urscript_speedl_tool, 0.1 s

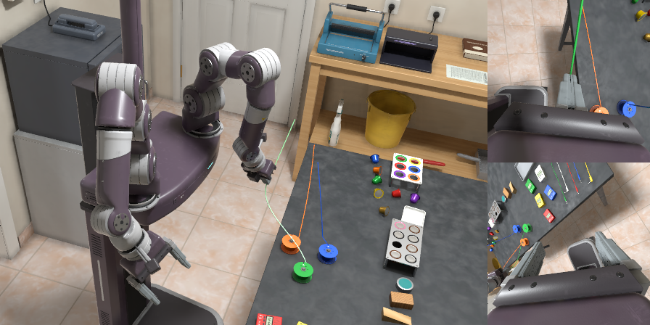R -94 975 830, 51 86 6, -59 40 -70, 94. L 163 1131 1409, 38 83 41, 84 -12 -53, 0. Base. Camera 2082, 5 60 80, 100 -8 0

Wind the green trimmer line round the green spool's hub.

speedl(in_tool([0.000, 0.004, -0.001, 0.00, 0.00, 0.00]), a=5) # right
rq_move(0) # right
speedl(in_tool([-0.176, -0.046, -0.092, 0.26, 0.03, 0.57]), a=5) # left
rq_move(255) # left
set_base([0.000, 0.000, 0.00])
